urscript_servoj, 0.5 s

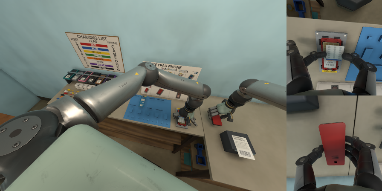R joints 96 28 -126 66 -60 17 28, 647 -282 62, 1 0 -100, -24 97 0, 50, tips 0 -35 145, 23 33 146, 0 33 146, -23 33 146. L joints 85 -6 -110 66 -71 3 88, 530 -71 33, 0 1 -100, -25 97 1, 36, tips 0 28 129, 23 -99 133, 0 -26 130, -23 -94 137. Torso joints 764. Base. Head 27 50. Camera 131 37 685, 57 29 -77, 45 -89 0
servoj([1.6751, 0.4873, -2.1967, 1.1595, -1.0527, 0.2954, 0.4800]) # right
rq_move(155) # right
set_thumb([0.000, -0.035, 0.145]) # right
set_index([0.023, 0.033, 0.146]) # right
set_middle([0.000, 0.033, 0.146]) # right
set_ring([-0.023, 0.033, 0.146]) # right
servoj([1.4866, -0.1132, -1.9148, 1.1520, -1.2382, 0.0487, 1.5376]) # left
rq_move(181) # left
set_thumb([0.000, 0.028, 0.129]) # left
set_index([0.023, -0.099, 0.133]) # left
set_middle([0.000, -0.026, 0.130]) # left
set_ring([-0.023, -0.094, 0.137]) # left
set_torso([0.764])
set_base([0.000, 0.000, 0.0000])
set_head([0.4658, 0.8733])

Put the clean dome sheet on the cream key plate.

servoj([1.6749, 0.4866, -2.1967, 1.1585, -1.0524, 0.2959, 0.4798]) # right
rq_move(184) # right
set_thumb([0.000, -0.003, 0.135]) # right
set_index([0.023, 0.014, 0.141]) # right
set_middle([0.000, 0.014, 0.141]) # right
set_ring([-0.023, 0.015, 0.141]) # right
servoj([1.4645, -0.1536, -1.9411, 1.0885, -1.2115, 0.0544, 1.5223]) # left
rq_move(188) # left
set_thumb([0.000, 0.026, 0.128]) # left
set_middle([0.000, -0.025, 0.130]) # left
set_ring([-0.023, -0.098, 0.132]) # left
set_base([0.000, 0.000, -0.0005])
set_head([0.4647, 0.8720])
